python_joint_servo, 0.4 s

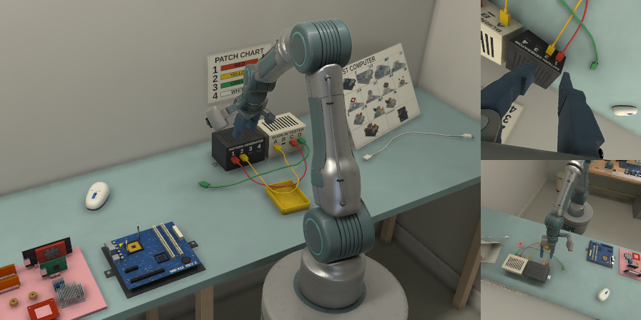R joints -4 19 112 10 27 -35, 602 61 989, 38 11 -92, -49 86 -10, 44. Torso joints 137. Base. Camera -843 512 1909, 79 -25 -56, -29 -96 2
arm.servo_j([-0.071, 0.330, 1.954, 0.177, 0.468, -0.612])
arm.gripper.move(0.044)
torso.move(0.137)
base.move(0.000, 0.000, 0.000)

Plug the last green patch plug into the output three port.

arm.servo_j([-0.193, 0.548, 1.769, 0.220, 0.772, -0.617])
